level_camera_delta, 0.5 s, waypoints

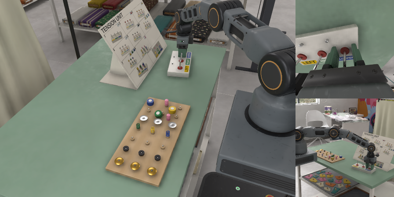R 148 662 1168, 0 100 0, 19 0 98, 37. Base. Camera 701, -3 63 77, 100 4 0

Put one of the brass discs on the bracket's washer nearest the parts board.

R490432476500500500500 B500500500
